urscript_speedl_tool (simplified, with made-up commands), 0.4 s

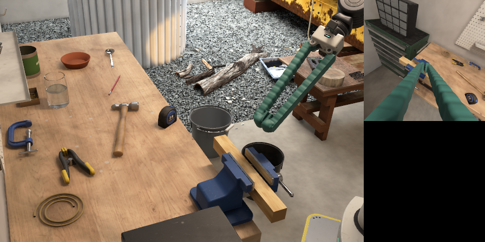R 243 645 986, -61 62 -50, -71 -16 68, 0. Camera 1749, 1 55 83, 100 -2 0

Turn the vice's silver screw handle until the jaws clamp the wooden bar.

speedl(in_tool([0.027, -0.067, -0.046, -0.38, 0.29, 0.46]), a=5)
rq_move(255)
